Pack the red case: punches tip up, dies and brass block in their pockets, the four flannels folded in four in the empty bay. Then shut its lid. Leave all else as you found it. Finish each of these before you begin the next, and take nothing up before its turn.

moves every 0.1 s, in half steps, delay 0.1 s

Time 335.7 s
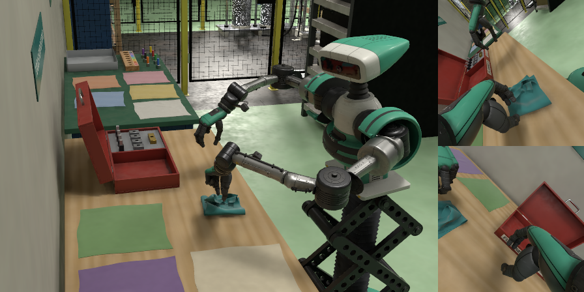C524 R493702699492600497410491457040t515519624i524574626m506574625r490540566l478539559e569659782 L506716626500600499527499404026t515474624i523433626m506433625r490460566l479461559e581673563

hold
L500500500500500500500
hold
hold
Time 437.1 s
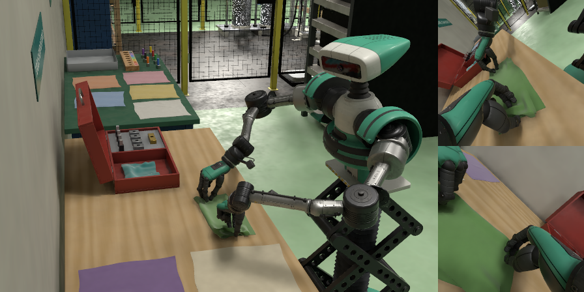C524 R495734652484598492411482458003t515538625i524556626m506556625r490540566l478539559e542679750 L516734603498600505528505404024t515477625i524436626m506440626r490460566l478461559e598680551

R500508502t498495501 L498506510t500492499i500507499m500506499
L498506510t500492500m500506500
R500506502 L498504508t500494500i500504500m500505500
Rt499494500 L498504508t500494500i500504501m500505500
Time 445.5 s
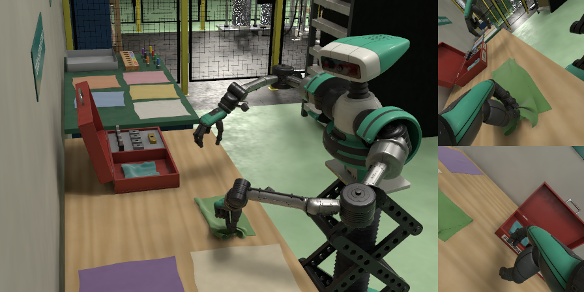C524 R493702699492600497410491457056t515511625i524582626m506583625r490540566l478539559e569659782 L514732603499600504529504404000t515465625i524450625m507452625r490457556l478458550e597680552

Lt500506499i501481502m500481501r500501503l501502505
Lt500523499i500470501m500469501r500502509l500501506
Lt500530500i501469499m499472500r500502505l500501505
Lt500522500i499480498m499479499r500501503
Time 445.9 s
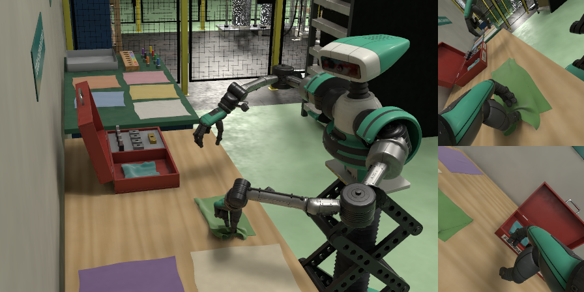C524 R493702699492600497410491457056t515511625i524582626m506583625r490540566l478539559e569659782 L514732603499600504529504404031t515476625i524430627m507430626r490459562l478460555e597680552

Li499492499m500491499r500500502l500500502
Lt500501500r500500502
Lr500500502l500500502
Lr500500502
hold
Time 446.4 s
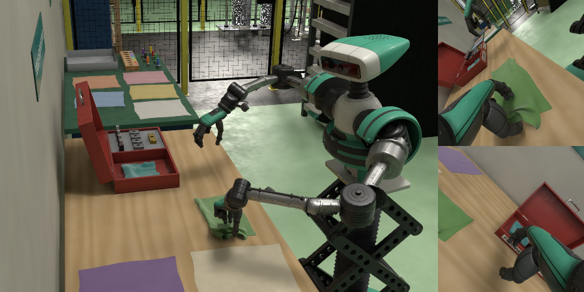C524 R493702699492600497410492457056t515511625i524582626m506583625r490540566l478539559e569659782 L514732603499600504529504404059t515490624i523416625m506417625r490459564l478460558e597680552

Ll501501501
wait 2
L500506500502502502500
L500510498
L500510498
hold
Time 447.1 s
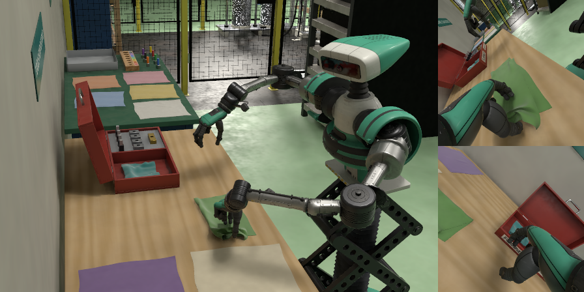C524 R493702699492600497410491457056t515511625i524582626m506583625r490540566l478539559e569659782 L513733603499600504528504404058t515490624i523417626m507417625r490459566l479461560e597680553

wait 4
L500498500
hold
hold
L502498500
hold
hold
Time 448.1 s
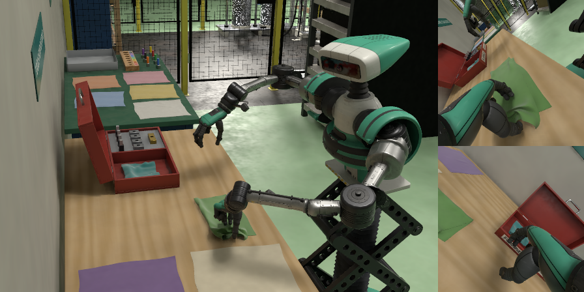C524 R493702699492600497410492457056t515511625i524582626m506583625r490540566l478539559e569659782 L513734603498600504528505404058t515490624i523417626m507417625r490459566l479461560e597681553

L500500500
L500504500
L500506500
L500506500
L500504500
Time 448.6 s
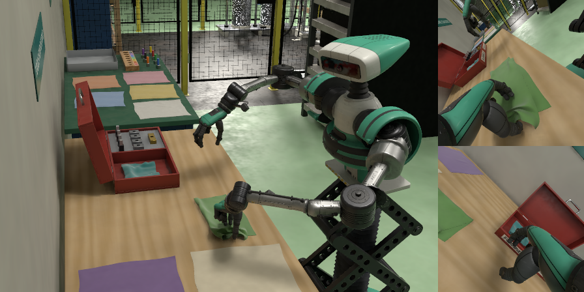C524 R493702699492600497410492457056t515511625i524582626m506583625r490540566l478539559e569659782 L514734603498600504528505404058t515490624i523417626m507417625r490459566l479461560e597681553

hold
hold
R502502490500502500500t500507500i499494500m500494500 L502488498500492500500t500494500i500505500m500505500
R506506481t500513500i499489500m500489500 L505474497500484500500t500489500i500511500m500511500
R513510468500504498500t500513500i500488500m500488500 L510458494500476500500t500488500i500512500m500512500
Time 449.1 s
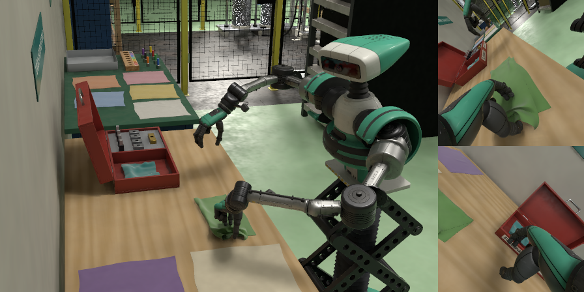C524 R494702698492600496410491457050t515514625i524579626m506580625r490540566l478539559e569659782 L514733603498600504531504405053t515487624i523419626m507419625r490459566l479461560e597681552

R518512459500506498500t500503500i500498500m500499500 L514456491500470498500t500499500i500501500m500501500
R518512455500506498500t501512497i500494498m500494498r500501498l501500499 L512466491498464498500t500491499i500504499m500504499r500500499l500500499
R517514455500506498500t500502500i500497500m500496500r500501500l501500500 L510482494498464498500t499500500i500503500m500502500r500501500l500499500
R517516455500506498500t501509498i500494499m500494499r500500499e465508474 L507492497500464498500t500496500i500505500m500505500l501500500
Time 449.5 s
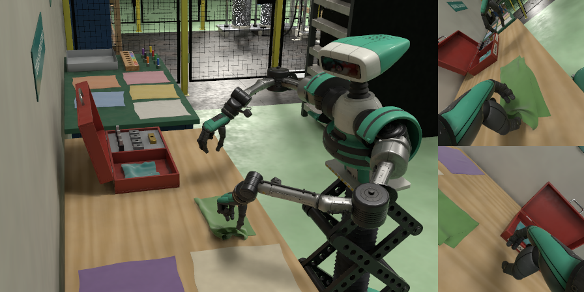C524 R497704690493600497408493461029t515527624i524570625m506571625r490540565l479539559e564661778 L516726601498600503551503414036t515478624i523427625m507427625r490459566l479461559e603677548

R519516453500504498500t500497501i500501501m500500501r500500501l500500501e465508472 L507492495500464500500t500494499i500503500m500503500l501500500
R519512453500504498500t500503500i500499500m500498500e465506472 L507492495500464500500t502480495i499509498m499509497r500500498l500500498
R518514455500506498500t501510498i499495499m500494499r500500498l500500498 L510492494498464500500t500498500i500502500m500501500r500499500l499500500
R517514455502506498500t500498500i500499500m500499500r500500501l501500500 L510496494498464498500t500505501i500498500m500498501l500500501
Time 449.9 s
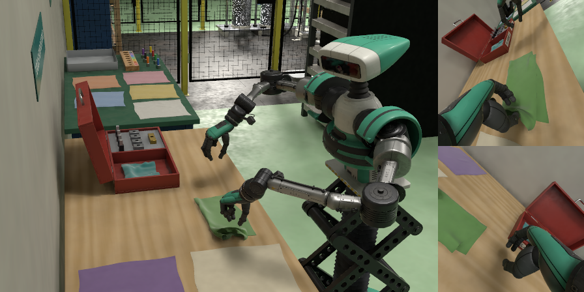C524 R501708681495600498407494464024t516529624i524568625m506567625r490540566l479539560e557662773 L517724600498600502571503430017t516466622i523435624m506434624r490460565l479461558e609675545

R517516455500506498500t499495501m500502501r500500501l500500501 L508494494500464498500r500500501
R518516455500506498500m500504501r500500501l500500501 L507496495500464498500e514486493
R518518457500506498500 L509496496498464498500
R518518455500506498500i500501500 L507496495498464500500
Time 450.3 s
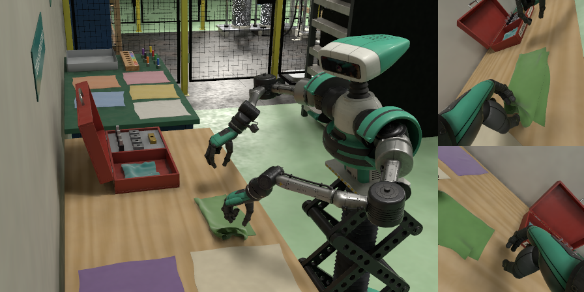C524 R504711672496600499405496468026t515527624i524567625m506568625r490540566l479539560e550665766 L519723599499600501587502450030t515475624i523431625m506431625r490460566l479461560e612673543

R518522457500508498500 L507498495498464500500
R518522459500508498500 L507500495498464498500
R518524459500510498500 L507500495500464498500
R518526459500510498500 L507502497500464498500
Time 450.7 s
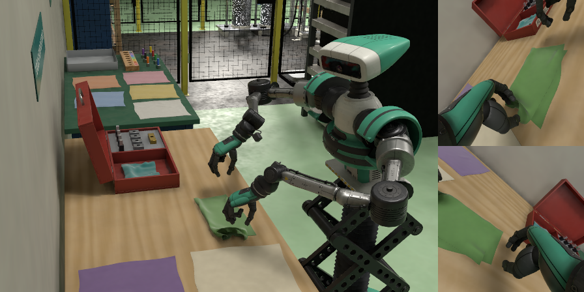C524 R508715664498600499404497472027t515526625i524568625m506568625r490540566l479539559e544668758 L520723598499600500596501470030t515475624i523430625m506431625r490460566l479461560e614672542

R518526459500510498500 L507504495500464500500
R515528460500510498500 L507510497498464500500
R514530464500510498500 L505514497498464500500
R513530472500506498500 L502516500500468498500
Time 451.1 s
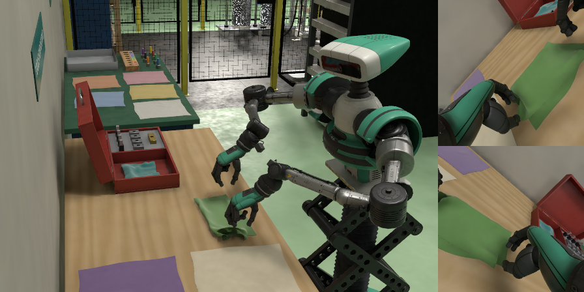C524 R511721655499600500402499480027t515526625i524568625m506568625r490540566l479539559e539672748 L522725597499600500600501499030t515475624i523430625m506431625r490460566l479461560e614674543

R508526481 L502514500500474500500
R504522493 L502512500500480500500
R502518498 L502508500500486500500
R502510500
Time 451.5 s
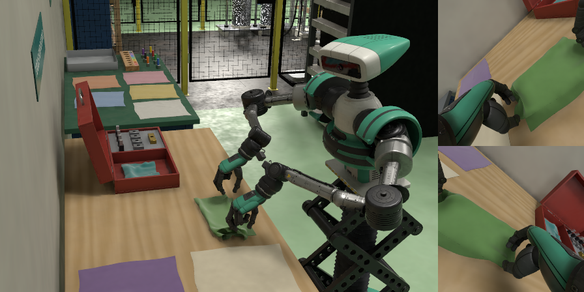C524 R513726652500600500402500482027t515526625i524568625m506568625r490540566l479539559e538675743 L522727597499600500599501516030t515475624i523430625m506431625r490460566l479461560e612676544

hold
R500500500
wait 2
R500516500 L502516502
R500530498 L502530502498500498500e496504501
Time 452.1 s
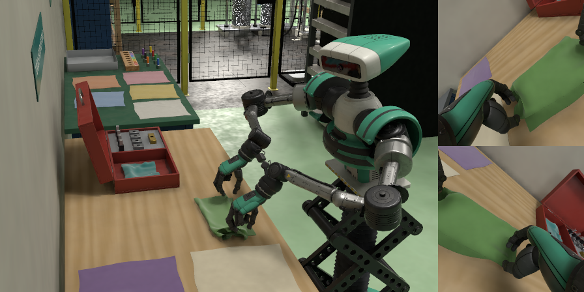C524 R513727652500600500402500482027t515526625i524568625m506568625r490540566l479539559e538676743 L522728597499600500598501518030t515475624i523430625m506431625r490460566l479461560e611677544

R502534498 L502534502
R500524498500500502500 L500522502
R500512500 L502512502
hold
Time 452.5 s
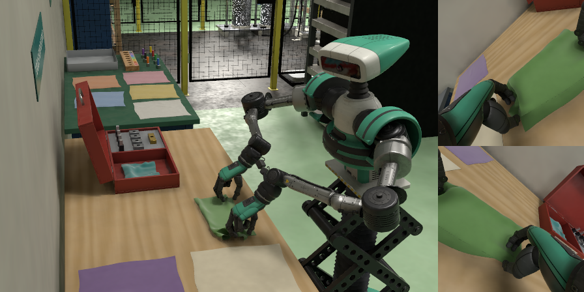C524 R513733652499600500402499482027t515526625i524568625m506568625r490540566l479539559e539678743 L522734597501600500598499518030t515475624i523430625m506431625r490460566l479461560e611678545

R502500500
hold
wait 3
R500500500 L500500500
R500502500 L500502500
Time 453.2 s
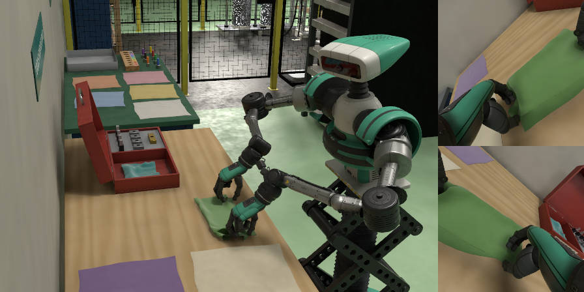C524 R513734652499600500402499482027t515526625i524568625m506568625r490540566l479539559e539679743 L522734597501600500598500518030t515475624i523430625m506431625r490460566l479461560e611678545

R500504500 L500504500
R500504500
L502502500
hold
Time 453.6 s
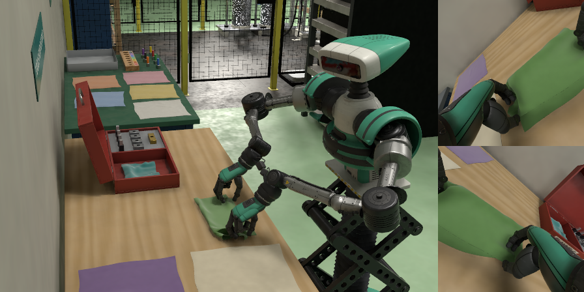C524 R513734652499600500402499482027t515526625i524568625m506568625r490540566l479539559e539679743 L522734597501600500598500518030t515475624i523430625m506431625r490460566l479461560e611678545

hold
L500500500
Li501501501
Rt500506500i500496500m500495500 Lt500495500i500503500m500505500
R500502500 L500502500i500504500
R500504500i500496500m500495500 Li500505500m500505500
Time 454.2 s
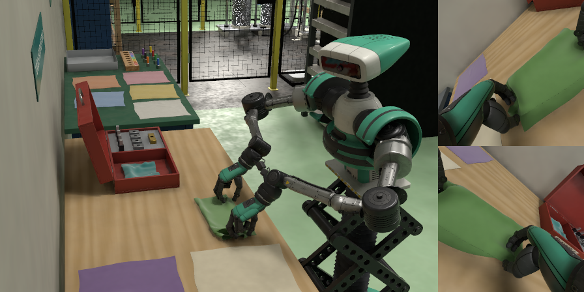C524 R513734652499600500402499482023t515529625i524566625m506566625r490540566l479539559e539679743 L522734597500600500598500518026t515473624i524432625m506433625r490460566l479461560e611678545

Rt500505500i500496500m500495500 Lt500497500i500504500m500505500
R502506500t500505500i500496500m500495500 L502504500t500497500i500505500m500505500
R502504500t500505500i500495500m500495500 Li500505500m500505500
Rt500505500i500495500m500495500 Lt500497500i500505500m500505500
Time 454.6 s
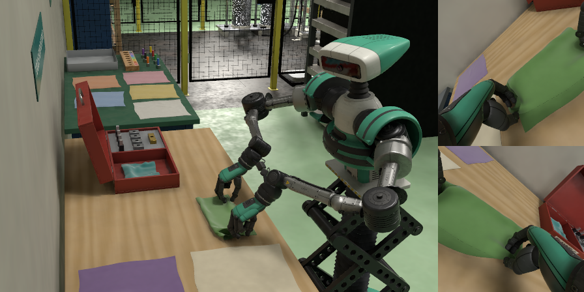C524 R513735652499600500402499482013t515534625i524562625m506561625r490540566l479539559e539679743 L522734597500600500598500518018t515469624i524436625m506438625r490460566l479461560e611678545

Rt500506500i500495500m500495500 L500504500t499497500i500505500m500505500
Rt500506500i500495500m500495500 Lt499496500i500505500m500505500
Rt500507499i500495500m500495500 Lt500496500i500505500m500505500
Rt500509499i500494500m500494500 Lt500496500i500506500m500506500
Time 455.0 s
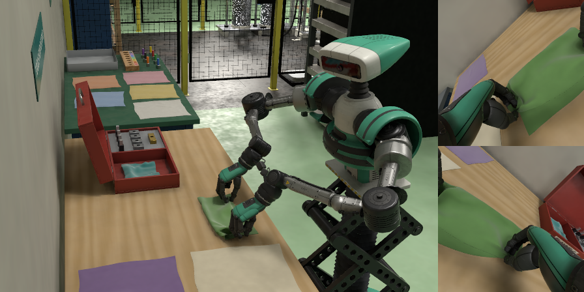C524 R513734651499600500402499482004t514537626i524556626m506556626r490540566l479539559e539679743 L522734597500600500598500518007t515465624i524442626m506445626r490460566l479461560e611678545

R500504502i500494500m500496500 Lt500496500i500506500m500506500
Rt501503499i500493499m500499499 Lt500495500i500506500m500506500
R502504500t501510497i499494498m499495498 Lt500494500i500507499m500505499
Rt502522492i497490496m499489495r500500498l500500498 L502504500t500496500m500503499
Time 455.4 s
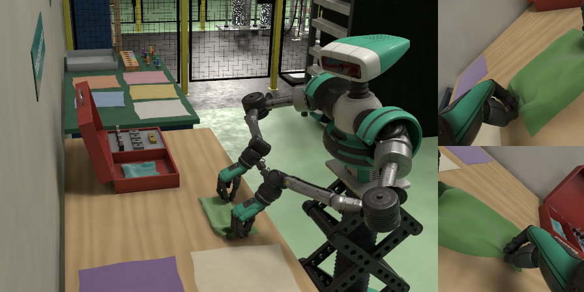C524 R513734652499600500402499482000t515538626i525553626m507554627r490540566l479539559e539679743 L522734597500600500598500518001t515464625i524447626m507450626r490460566l479461560e611678545

Rt504534486i495486494m498484492r500500497l501500497 L502504500t501484495i497509497m499509496r500500499l500500499
Rt505538482i495486493m498482490 Lt503472488i495513494m498514492r500500497l500500497
Ri495485493r500500497l501501497 Lt504463482i494517492m497518489
Rt504538483r500500497 L500502500t504464483r500500497l501500497
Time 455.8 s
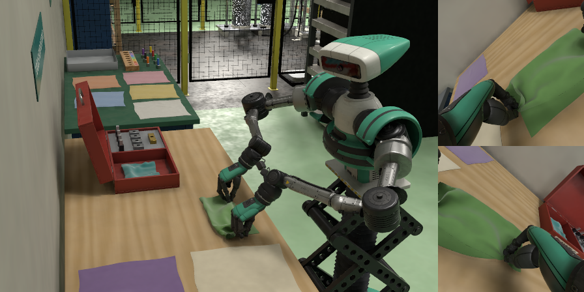C524 R513734652499600500402499482000t514539626i525548625m509553626r490540563l479539557e539679743 L522734597500600499598500518000t515464626i524450626m506450627r490460564l479461558e611678545

Ri494489495l500500498 L500502500r500500497l501499497
R500502502r500500497l500500498 Li495518492
Ri495488494l500500498 L500504500r500500497l500500498
R500504502i498486493m498482490r500501497l500501498 Lr500500497l500500498
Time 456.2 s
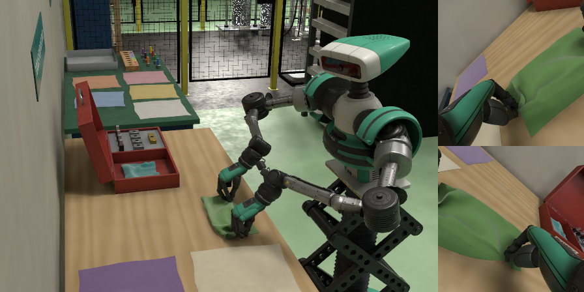C524 R513734652499600500402499482000t512540626i520547625m507553626r490540560l479540554e539679743 L522734597500600500598500518000t515464625i524450626m507450626r491460561l479460555e611678545

Rl500501498 Ll500500498
Rr500501498 Lr499499498l500499498
Rr500501498l500501499
Rl500501499 Lr500499499l500499499
R500502500r499501499 Lr500499499l500499499
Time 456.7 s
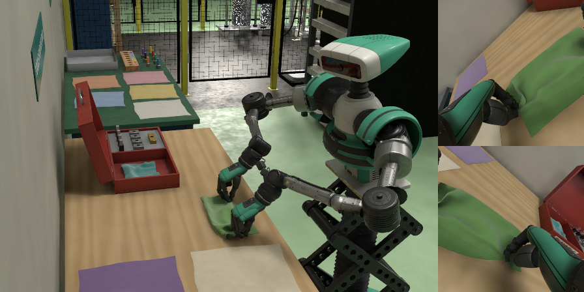C524 R513734652499600500402499482000t512540626i522549625m505553626r490542556l478541551e539679743 L522734597500600500598500518000t515464626i524450625m507450626r490459558l479459552e611678545

Rr499502499
Lr500499499
Lr500499499
hold
Lr499499499
L500502500
R498496502 L500496502
R493488503 L498488502500498500500r500499500
R489476504500498498500 L495478503
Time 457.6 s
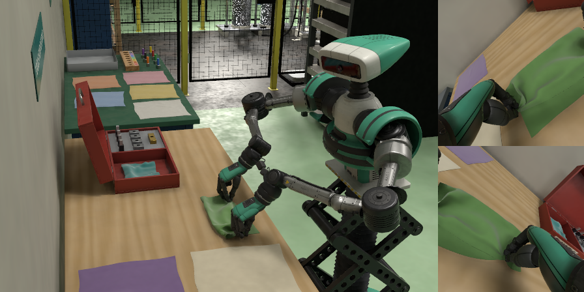C524 R513734652499600500402499482000t512540626i522549625m505553626r490543556l478542551e539679743 L522734597501600500598499518000t515464626i524450625m507450626r490458556l478458551e610678545

R485466503 L493470505
R481464504500496498500 L490466506500498500500
R479468503 L487466503502496500500
R474470504500496500500 L485470503502494500500
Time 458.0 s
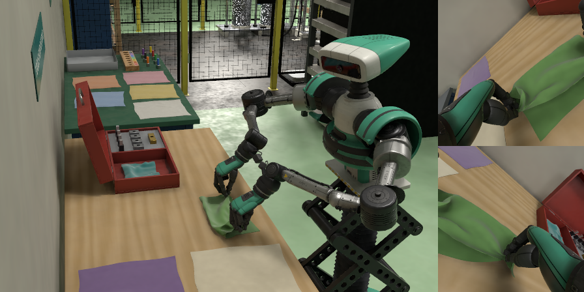C524 R510728652500600500402500480000t512541626i523549625m505553626r490543556l478542551e538676744 L520728598500600500598500520000t515464626i524450625m507450626r490457556l478458551e609677545

R475472502500496500500 L485472503
R477478503500496500500 L487476505500496500500
R483482502 L489482502
L494490501
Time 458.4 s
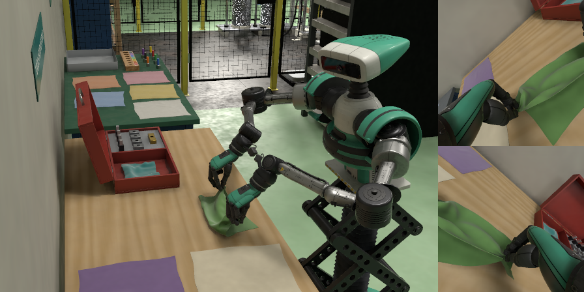C524 R505723653500600500403500478000t512541626i523549625m505553626r490543556l478542551e538673745 L518723599500600501597500522000t515464626i524450625m507450626r490457556l478458551e606676546

hold
hold
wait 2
R506504501 L504502501
R512508503 L506504501
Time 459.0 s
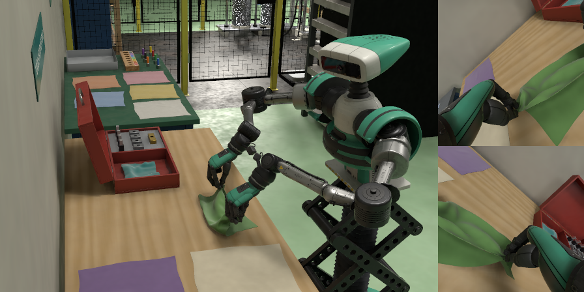C524 R504722653500600500403500477000t512541626i523549625m505553626r490543556l478542551e538673745 L517722599500600501597500523000t515464626i524450625m507450626r490457556l478458551e605676547

R519514504500502500500 L508506502
R523518505 L508506500
R525522506500504500500 L508508500498502502500
R523524505 L508508500
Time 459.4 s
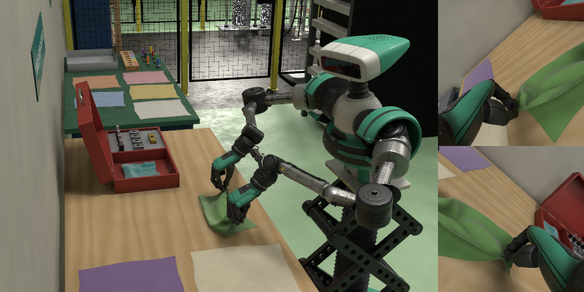C524 R507725654500600500402500478000t512541626i523549625m505553626r490543556l478542551e538674746 L518723599500600501597500523000t515464626i524450625m507450626r490457556l478458551e606676546

R520526502 L510510502
R518528504 L510508502
R514524503 L508506502
R510518502 L506504501500502500500
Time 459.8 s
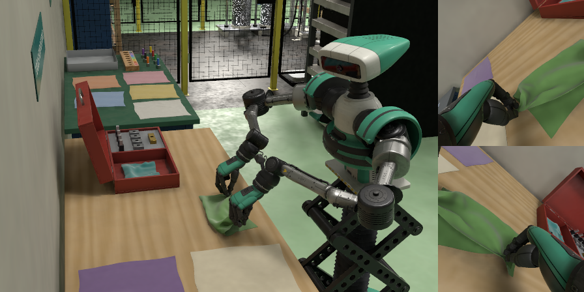C524 R512730655500600500402500480000t512541626i523549625m505553626r490543556l478542551e539676746 L520725599500600500598501522000t515464626i524450625m507450626r490457556l478458551e607677546

hold
hold
R500500500
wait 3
Ri497486493m499482490
Rt505525490i499493497m500490494r500499502l500499501
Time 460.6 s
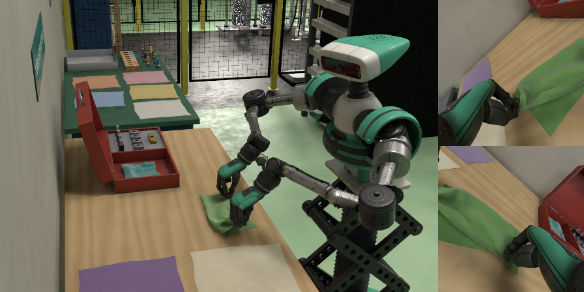C524 R513732655500600500402500479000t512541626i522549625m505553626r490543556l478542551e540677747 L521726599500600500598500521000t515464626i524450625m507450626r490457556l478458551e608677546

Rt503502497i502511501m501505498r500499504l501499503
Rt502485499i502518501m500515499r500498508l501497506
Rt502482499i500519501m500516500r500499505l501498507
Rt501482499i500514499m500513500
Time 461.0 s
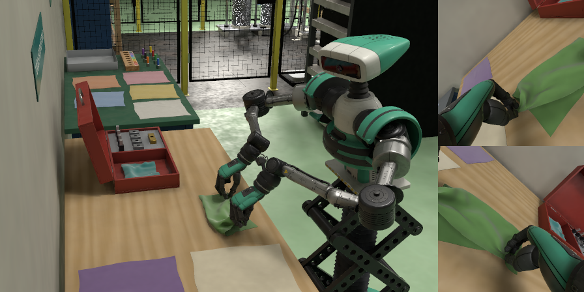C524 R513732655500600500402500479003t514540624i524557626m506558625r490542560l479540554e540677747 L521726599500600500598500521000t515464626i524450625m507450626r490457556l478458551e608677546

Rt500492500i500505499m500505500r500500502
Rt500499500m500501500l500500501
Rm500499500r500500502l500500501
Rr500500502
hold
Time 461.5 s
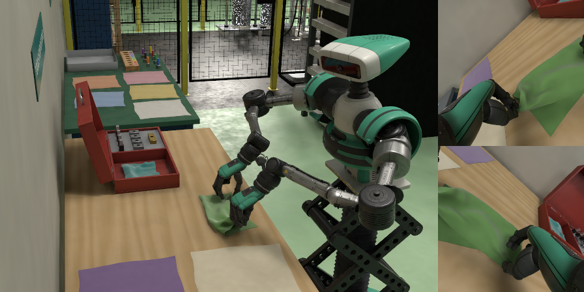C524 R513732655500600500402500479030t515524624i523570625m506570625r490541565l478539560e540677747 L521726599500600500598500521000t515464626i524450625m507450626r490457556l478458551e608677546

Rr500499501
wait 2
R500488502498502502500
R501474504
R498458510
R496452519
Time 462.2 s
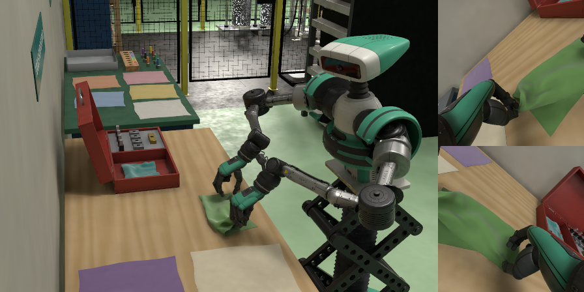C524 R513729655500600499402500480030t515524624i523570625m506570625r490540566l478539560e540676747 L521726599500600500598500521000t515464626i524450625m507450626r490457556l478458551e608677546

R489452530500496500500
R485460540500490500500 L500500500
R482464545500488500500
R481468547500490500500
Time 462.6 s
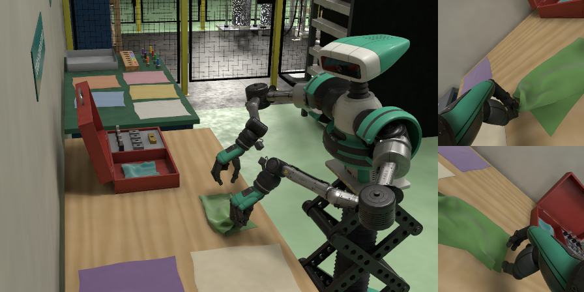C524 R510720662500600499403499476030t515524624i523570625m506570625r490540566l478539560e542672753 L521726599500600500598500521000t515464626i524450625m507450626r490457556l478458551e608677546

R482474543500490500500
R486478536500492500500
R490482526502494500500
R492488519
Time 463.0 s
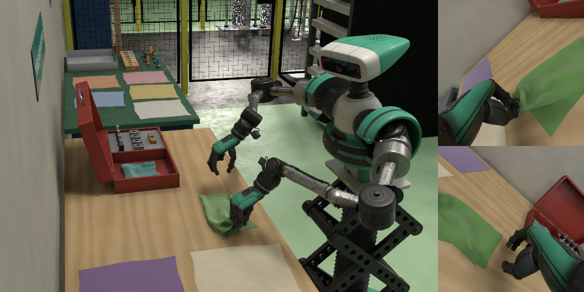C524 R507716669500600499404499471030t515524624i523570625m506570625r490540566l478539560e547668762 L521726599500600500598500521000t515464626i524450625m507450626r490457556l478458551e608677546

R496494509500498500500
hold
hold
hold
R502506498 L492500498500498500500
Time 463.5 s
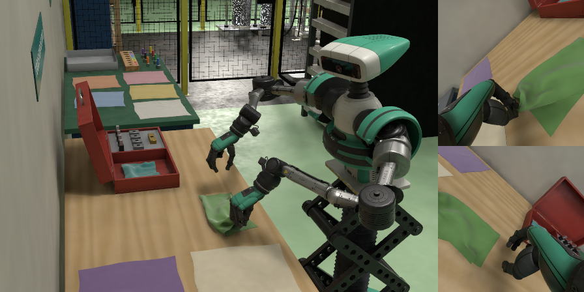C524 R506714672499600499405499469030t515524624i523570625m506570625r490540566l478539560e549667765 L521726599500600500598500521000t515464626i524450625m507450626r490457556l478458551e608677546

R503514495500502498500 L482500496500496500500
R507524489500504498500 L469500493500496500500
R509530486500506500500 L461500491500496500500
R509530486500506500500 L463500492500494500500e475496511
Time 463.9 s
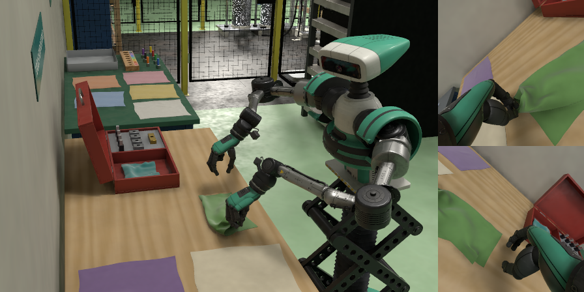C524 R507717670500600499404500471030t515524624i523570625m506570625r490540566l478539560e548668763 L516726598500600500597500523000t515464626i524450625m507450626r490457556l478458551e606678547

R509526490 L469500491
R506518493502502500500 L479500495500496500500
R503512495502502500500 L484500496
R503506497 L492500498
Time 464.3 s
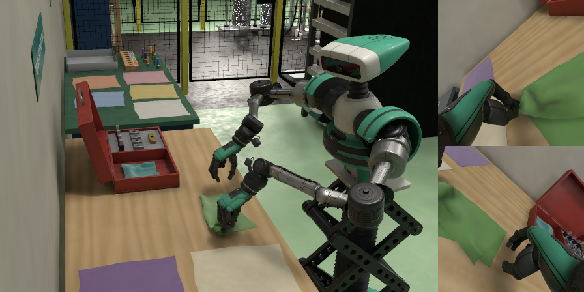C524 R508722668500600500404500473030t515524624i523570625m506570625r490540566l478539560e546670761 L511726597500600500596500527000t515464626i524450625m507450626r490457556l478458551e601677549

hold
L500500500
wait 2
Lt504468485i495513494m498515491
Lt502484493i498501498m499501496r500502504l501501503
